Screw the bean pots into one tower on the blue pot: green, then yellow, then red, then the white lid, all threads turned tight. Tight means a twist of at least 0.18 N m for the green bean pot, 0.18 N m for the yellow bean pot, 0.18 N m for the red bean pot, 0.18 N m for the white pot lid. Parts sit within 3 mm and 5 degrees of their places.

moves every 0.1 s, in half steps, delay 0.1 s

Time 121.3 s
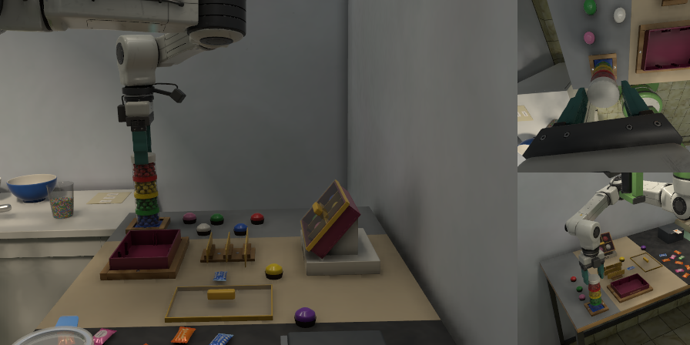C513 R435559554500600500518501402062e484485489

R500500500500390500500
R498500500500390500500
R498498500502390500500
R500498500502392500500
R500500500500392500500
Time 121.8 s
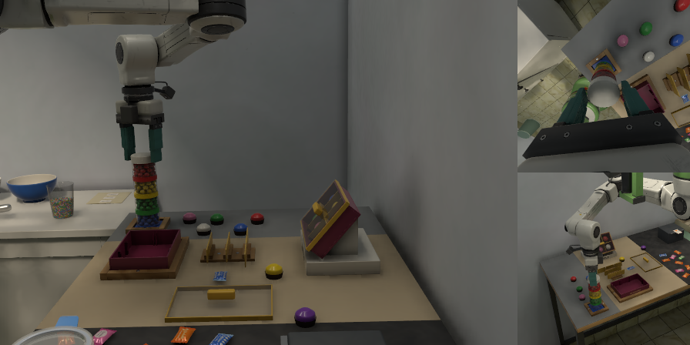C513 R435559554500600500593500464062e484480491

R500500500500390500500
R500498500500390500500
R500498500500390500500
R498500500500390500500
R500500500502392500500
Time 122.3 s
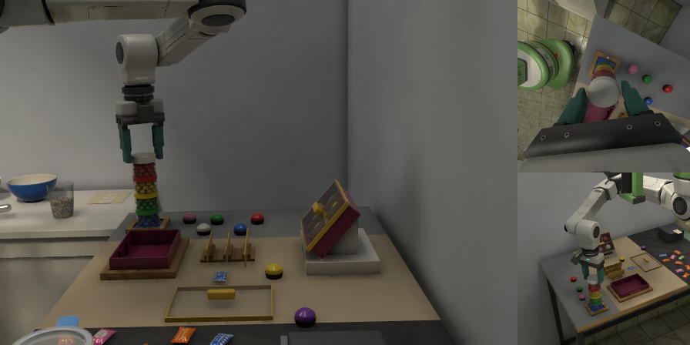C513 R435559554500600500579500561062e484477492

R500498500502392500500
R500498500500390500500
R500500500500390500500
R500500500500390500500
R500500500500390500500
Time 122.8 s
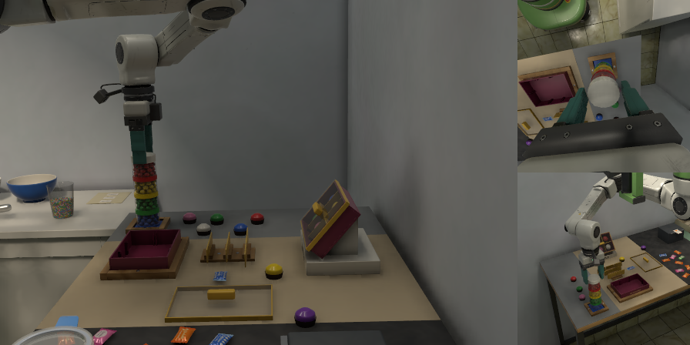C513 R435559554500600500490500600062e483474492

R498498500500390500500
R498498500500392500500
R500498500500392500500
R500500500500390500500
R500500500500390500500
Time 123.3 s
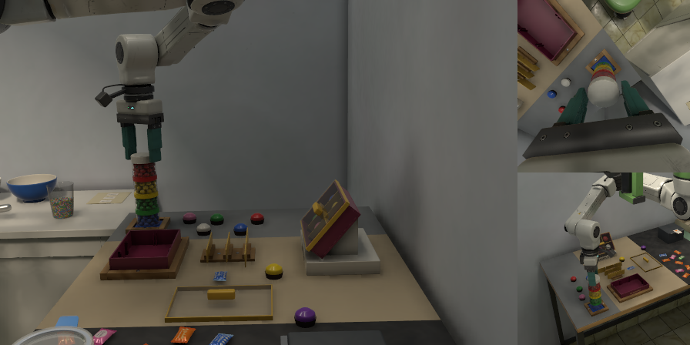C513 R435559554500600500410500544062e483472493

R500500500500398500500
R500500500500412500500
R500500500500438500500
R500498500502470500500
hold
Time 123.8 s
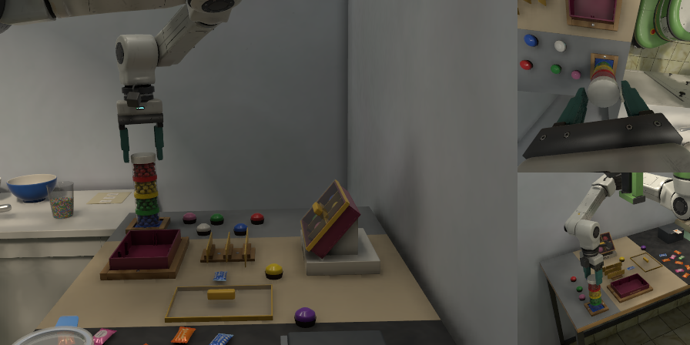C513 R435559554500600500405500470062e483471494

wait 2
R500500500500502500460
R500500498500500500460
R500500498500500500460
hold
R498500500498500500460
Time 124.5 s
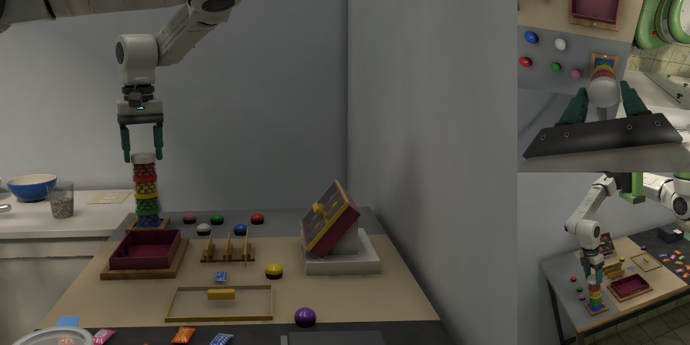C513 R435559554500600501405500469055e483470493

R498500500498500500490
R500500500500518500490
R500500500500550500490
R498500500500578500500
R498500500500598500500
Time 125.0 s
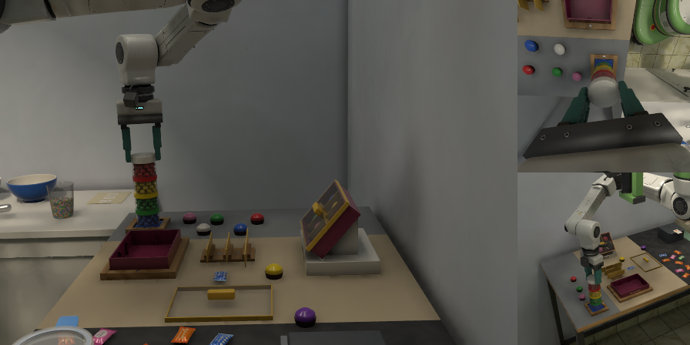C513 R435559554500600500401500485053e483471494

R500500500500608500500
R500502500498612500500
R500502500498612500500
R500502500500612500500
R500502500500612500500
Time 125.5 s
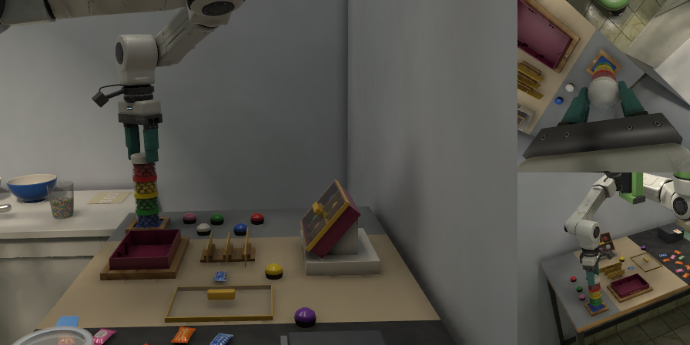C513 R435559554500600500432500574053e483472494

R500502500500612498500
R500502500498612498500
R500502500500612500500
R500502498500612500500
R500502498500612500500
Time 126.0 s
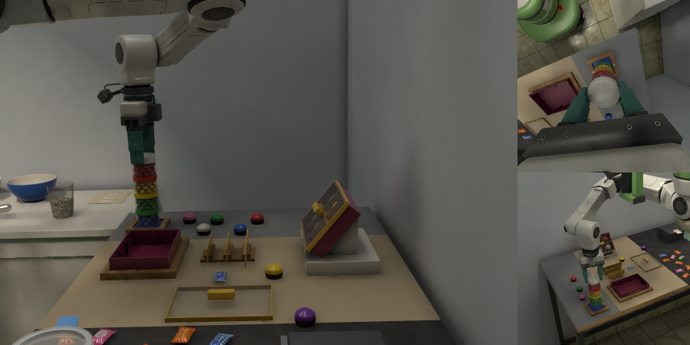C513 R435559554500600500529500596053e483474493

R500502500498612500500e502518498
R500502500498610500500
R500502498500610500500
R500502498500612500500
R498502498500612500500
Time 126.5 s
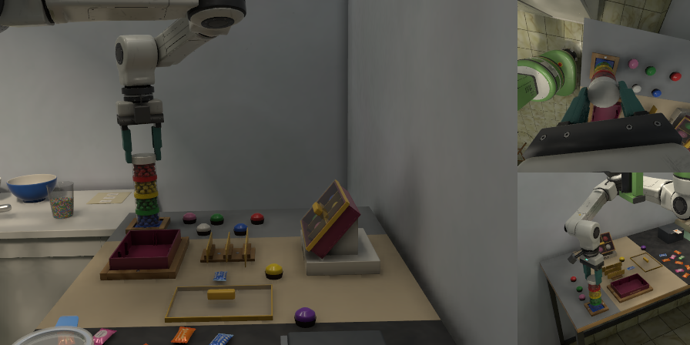C513 R435559554500600500597500524053e484478492

R498502500498612500500
R498502500500612500500
R500502498500612500500
R500502498500612500500
R500502498500612500500
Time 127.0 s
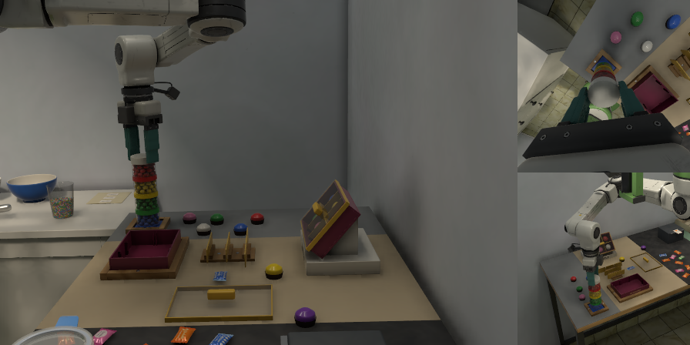C513 R435559554501600500570499429053e484481491

R498502500500612500500
R498502500500612500500
R498502500500612500500
R498502500500612500500
R500502500500598500500e498528494
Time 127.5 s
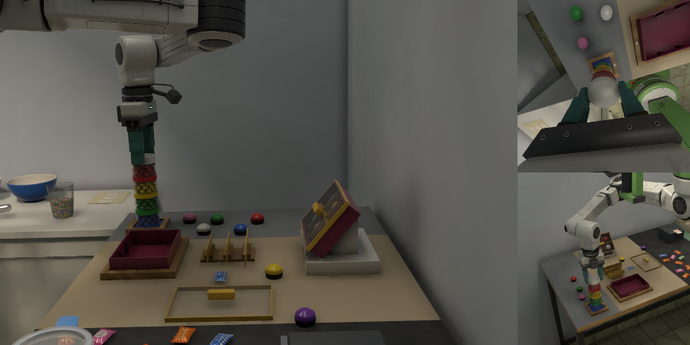C513 R435560554501600500474500403053e484486490

R500502500500576500500
R500502500500548500500
R500500500500524500500
hold
hold
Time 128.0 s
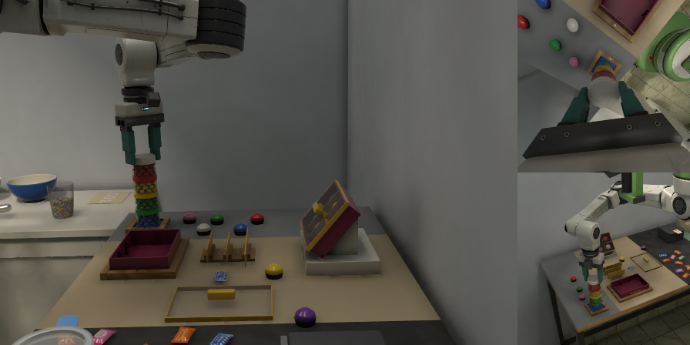C513 R435560554501600500427500432053e483490489

R500500500500504500527
hold
hold
hold
hold
hold
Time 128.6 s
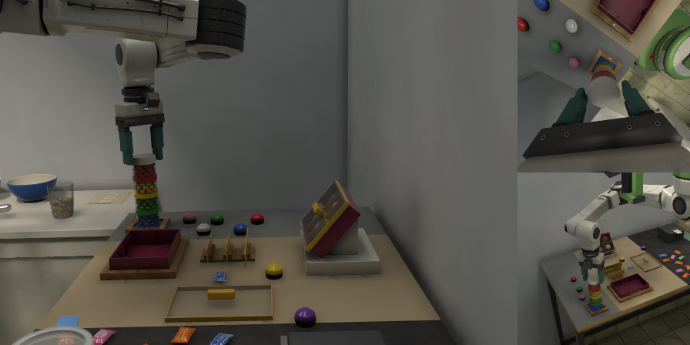C513 R435560554501600500426500433069e483490489

hold
hold
R498498500500498500500
R498488500500488500500
R500476500500474500500
R502460500504458498500
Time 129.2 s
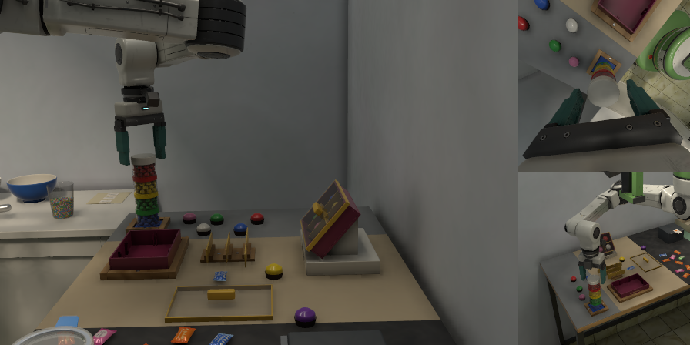C513 R435559554500600500428500431080e483490489

R502448500510444494500
R500444500521440483500
R498448500531442477500
R496458494531448475500
R493468486527456475500
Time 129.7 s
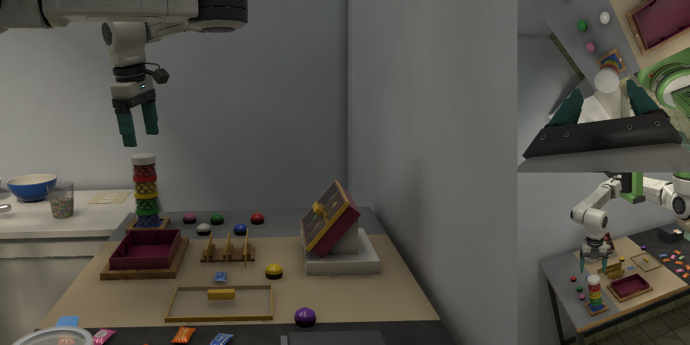C513 R435546554509598516469518407080e485479484

R489480480521462475500
R487490477517464477500
R489498476509470482500
R491500480501478488500
R494500490498488494500
